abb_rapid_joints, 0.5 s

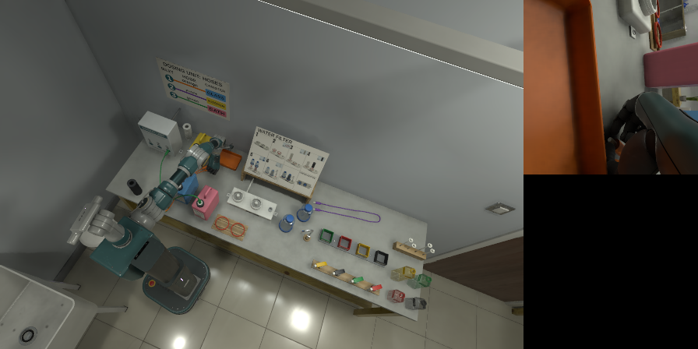R joints 52 93 -129 44 -16 90 -46, 89 -642 -1, 42 28 -86, -69 71 -10, 4, tips 18 32 106, 19 59 105, 6 44 74, -10 40 66, -22 39 60. Torso joints 692. Base. Camera -491 28 1631, 15 -44 -88, -87 -48 9
MoveAbsJ [52.1,92.9,-128.8,43.9,-16.0,90.4,-46.3], vmax, fine, tool0;
g_MoveTo 4.1;
Set_thumb [17.6,32.1,106.3];
Set_index [18.6,58.9,105.3];
Set_middle [6.2,43.5,74.1];
Set_ring [-9.9,40.1,66.1];
Set_little [-21.6,39.0,59.6];
Set_torso [691.5];
Set_base [0.0,0.0,0.0];

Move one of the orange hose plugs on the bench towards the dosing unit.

MoveAbsJ [51.3,92.9,-129.9,44.7,-14.1,90.1,-46.5], vmax, fine, tool0;
g_MoveTo 8.7;
Set_thumb [17.6,32.0,106.4];
Set_index [16.7,66.4,110.2];
Set_middle [6.3,43.7,74.8];
Set_ring [-9.9,40.1,66.2];
Set_little [-21.4,39.0,59.7];
Set_base [0.0,0.1,0.0];
